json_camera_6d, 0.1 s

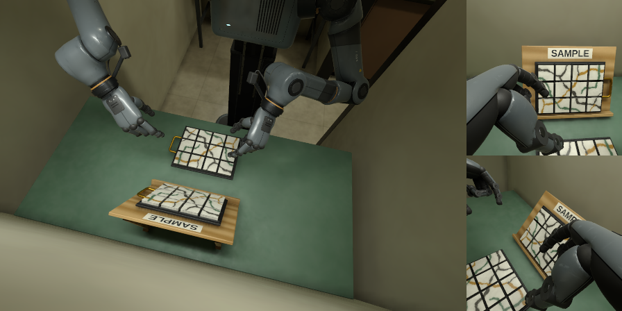R -230 -91 634, 33 22 92, 36 87 -34, 42, tips 17 6 124, 27 86 125, 6 44 75, -13 40 66. L 3 -39 650, -64 27 72, -1 -94 35, 42, tips 17 -6 124, 27 -86 125, 6 -43 74, -13 -40 67. Base. Camera 825, 5 -42 -91
{"right": {"position": [-0.230, -0.091, 0.634], "rotation": [0.874, -0.440, -0.207, 0.359, 0.870, -0.338], "gripper": 0.042, "thumb": [0.017, 0.006, 0.124], "index": [0.027, 0.086, 0.125], "middle": [0.006, 0.044, 0.075], "ring": [-0.013, 0.040, 0.066]}, "left": {"position": [0.003, -0.039, 0.650], "rotation": [-0.765, -0.218, -0.606, -0.009, -0.937, 0.348], "gripper": 0.042, "thumb": [0.017, -0.006, 0.124], "index": [0.027, -0.086, 0.125], "middle": [0.006, -0.043, 0.074], "ring": [-0.013, -0.040, 0.067]}, "base": [0.000, 0.000, 0.000]}

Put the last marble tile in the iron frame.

{"right": {"position": [-0.230, -0.091, 0.634], "rotation": [0.873, -0.441, -0.208, 0.360, 0.870, -0.336], "gripper": 0.042, "thumb": [0.017, 0.007, 0.124], "index": [0.027, 0.086, 0.125], "middle": [0.006, 0.044, 0.075], "ring": [-0.013, 0.040, 0.066]}, "left": {"position": [0.015, -0.040, 0.638], "rotation": [-0.765, -0.215, -0.607, -0.014, -0.937, 0.350], "gripper": 0.042, "thumb": [0.017, -0.007, 0.124], "index": [0.027, -0.086, 0.125], "middle": [0.006, -0.044, 0.074], "ring": [-0.013, -0.040, 0.067]}, "base": [0.000, 0.000, 0.000]}
